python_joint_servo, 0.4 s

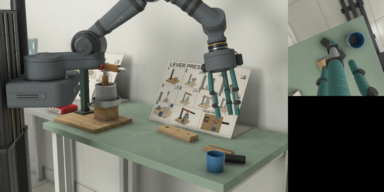R joints -22 35 42 85 -30 51 10, 664 -106 175, 14 -24 -96, -43 -89 16, 54. Torso joints 801. Base. Camera 327 -1242 484, 5 97 -22, 100 -5 0
arm.servo_j([-0.382, 0.605, 0.729, 1.478, -0.529, 0.883, 0.180])
arm.gripper.move(0.054)
torso.move(0.801)
base.move(0.000, 0.000, 0.000)

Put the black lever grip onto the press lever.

arm.servo_j([-0.130, 0.410, 1.006, 1.215, -0.305, 1.060, -0.215])
